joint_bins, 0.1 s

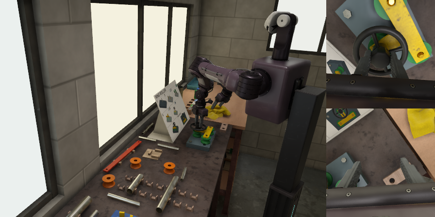R joints 46 61 -55 112 -69 -40 -52, 519 -265 183, 47 -3 -88, -8 -100 -1, 76. L joints 95 -6 -127 71 -56 17 -116, 499 -41 116, -1 0 -100, -96 27 1, 36. Torso joints 933. Base. Camera -395 1213 822, 65 -66 -37, -70 -71 4

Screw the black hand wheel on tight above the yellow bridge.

127 128 128 128 129 128 127 176 131 125 122 129 134 132 91 71 129 128 128 128
